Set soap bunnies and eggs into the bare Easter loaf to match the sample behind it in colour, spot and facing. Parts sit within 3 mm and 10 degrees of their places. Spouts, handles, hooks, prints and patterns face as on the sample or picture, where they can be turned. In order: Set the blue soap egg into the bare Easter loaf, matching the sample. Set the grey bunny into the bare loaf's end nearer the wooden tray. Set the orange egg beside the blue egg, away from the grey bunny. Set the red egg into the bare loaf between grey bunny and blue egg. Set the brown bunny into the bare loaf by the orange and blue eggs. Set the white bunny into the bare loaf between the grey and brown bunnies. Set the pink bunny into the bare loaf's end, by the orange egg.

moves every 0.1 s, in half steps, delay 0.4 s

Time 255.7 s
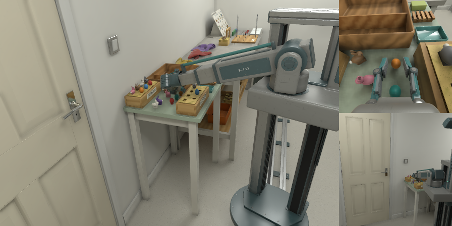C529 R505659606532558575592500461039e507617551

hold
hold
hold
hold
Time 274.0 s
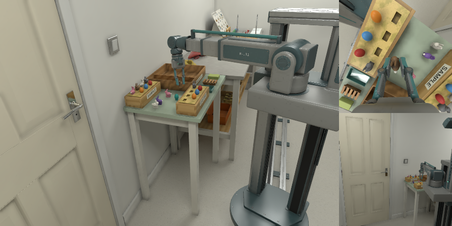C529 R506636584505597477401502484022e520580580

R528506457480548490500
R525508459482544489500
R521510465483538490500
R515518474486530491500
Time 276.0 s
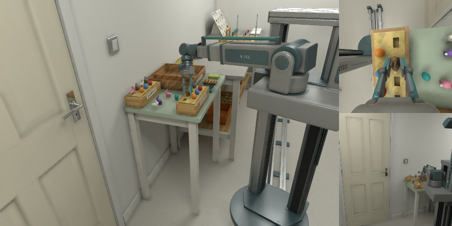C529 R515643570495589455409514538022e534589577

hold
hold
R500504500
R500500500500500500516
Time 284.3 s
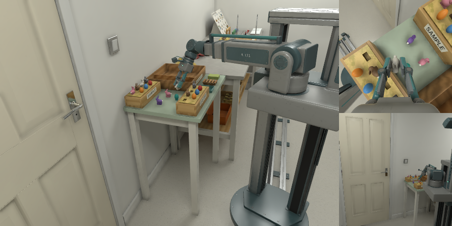C529 R503636579455585473442495581022e544586575

R551508512478456511500
R546508511480460513500
R539512509481466511500
R528518507486476508500
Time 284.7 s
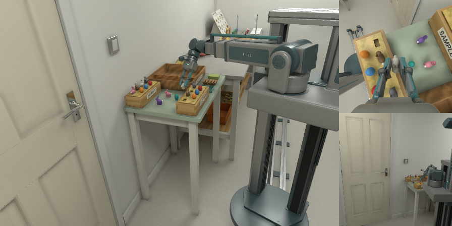C529 R511637581463582456423499564022e546588586

R518524504491484504500
R510520503
R506512501
hold
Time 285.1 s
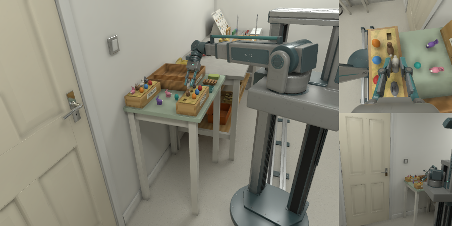C529 R518638583469574440411500546022e549593596

hold
hold
hold
R500506500
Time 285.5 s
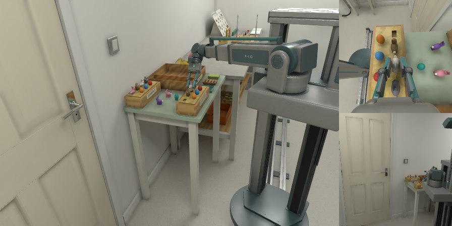C529 R521641584472571435408500539022e549597599

R500514497
R500518497
R500520497
R500518500
R500518500
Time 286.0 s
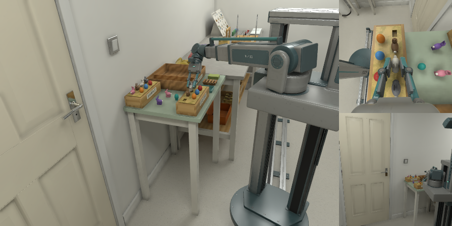C529 R521642583472571435408500539022e549597599

R500516500
R500514500
hold
R500508500
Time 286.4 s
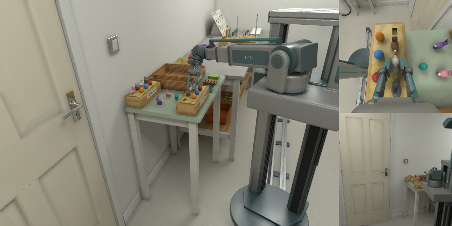C529 R521645583472571435408500539022e549600599

hold
hold
R500504500
R500500500500500500510
R500500500500500500508
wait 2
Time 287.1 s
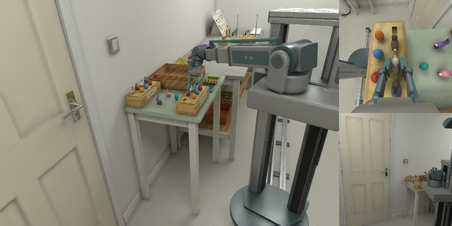C529 R521646583472571435408500539022e549601599

R500494500
R498472501503500500500
R497446502506502501500
R492422506514512502500
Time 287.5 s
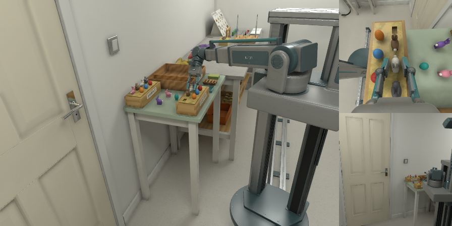C529 R521646583472571435408500539030e549601599

R484410512520522503509
R476420515522534503500
R471436519521540502500
R468462521518546501500
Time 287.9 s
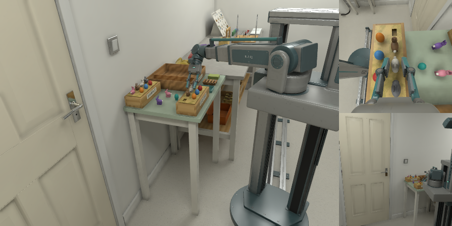C529 R521641584472572436408499540030e549598599

R468480524514548499500
R466494525510550500500
R466500525507552500500
R465504523506552501500
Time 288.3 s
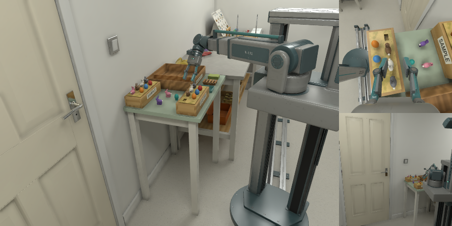C529 R517630586462578450416493554039e552585593

R465508523504552502500
R465510523502552503500
R466510525501552504500
R465512526499552506500
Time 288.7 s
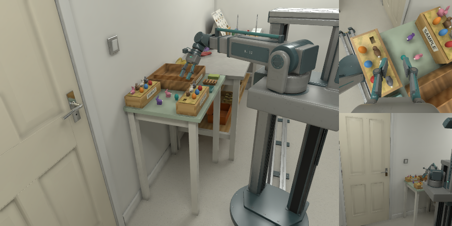C529 R512628590451580466433490574039e553581588

R465514526499552508500
R463516525497550510500
R465518523496550511500
R466520525494550509500
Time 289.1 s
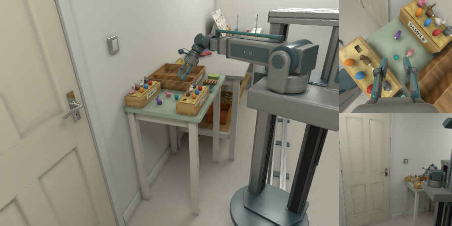C529 R507630593443580482456488589039e553583583

R465522526494550512500
R465528526492550513500
R465534526491548514500
R466540525490548513500
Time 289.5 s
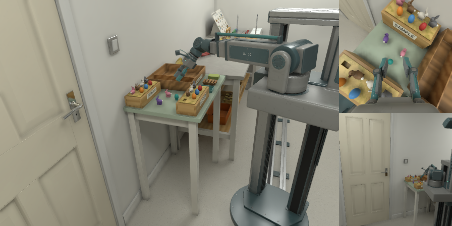C529 R501632597436577497481489598039e552586579

R467548522488544511500
R473554517489536508500
R482556513489526506500
R490542507
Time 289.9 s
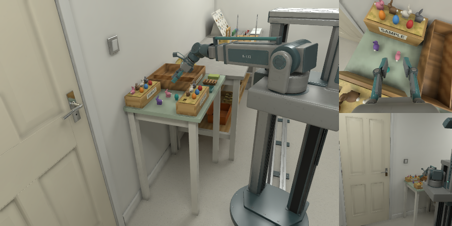C529 R496636601432573511508493599039e549591575

R495526504
hold
hold
hold
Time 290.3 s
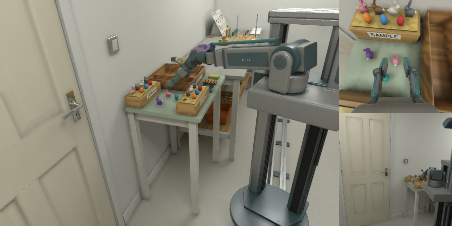C529 R492644604432571519527499596039e546598574

hold
R493520500
R486538501
R477558502
R474564505
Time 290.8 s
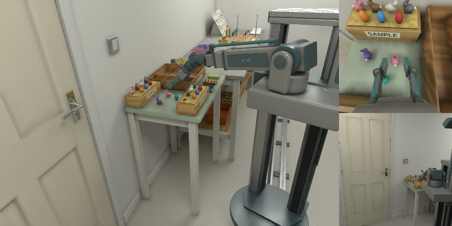C529 R491647604432571520528500596039e545601574

R476558505
R481550504
R486536505
R491526502500500500461
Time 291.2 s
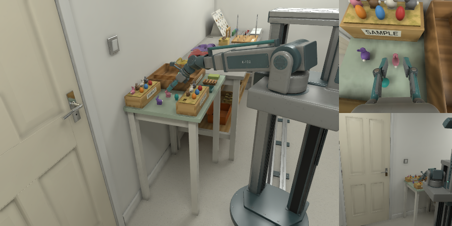C529 R489652604432571520528500596039e544605574

hold
R497504500
hold
hold
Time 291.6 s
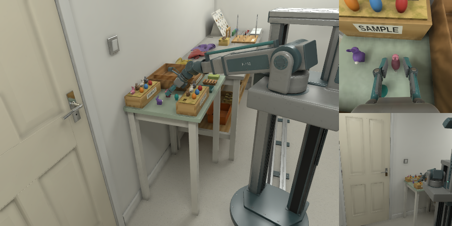C529 R486660605432571520528500596039e540612575

hold
hold
hold
R500472500504502505500
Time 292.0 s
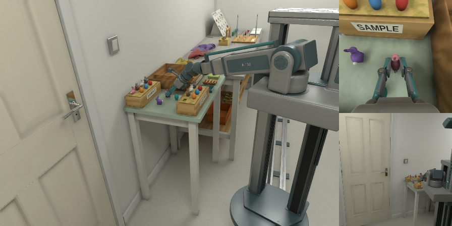C529 R486661605432571520528500596022e540613576

R499444498506506511500
R498420494510512520500
R497416490511520529500
R498422487513528535500
R495432484514532539500
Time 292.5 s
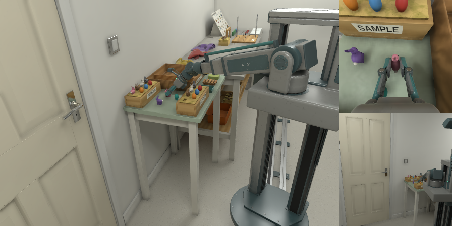C529 R486659605432570520529500596022e540613576

R497442480511536539500
R498450477509538538500
R501456472506542535500
R502462469505542534500
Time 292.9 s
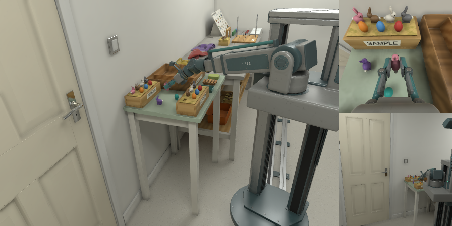C529 R485647604425558532538499592022e543607569

R503470470505538526500
R501476472501532522500
R503482473499528516500
R503482473498528514500
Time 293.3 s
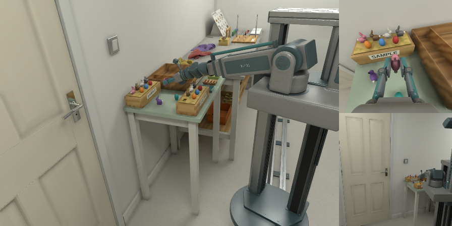C529 R485639600424541550556505583022e545608557

R504484465498534514500
R507482455496540515500
R510484446494546515500
R513486440490548513500
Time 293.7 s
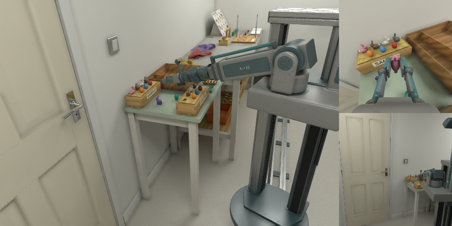C529 R485635596429532563569511572022e544609546

R516490438486550511500
R521494437483550508500
R525500437480550503500
R530504436477550499500
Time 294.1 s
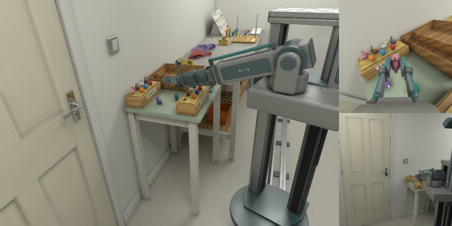C529 R486632589441528576581519556022e540608535

R535508437475548496500
R536508438472546493500
R540510440471544491500
R543512443472544489500
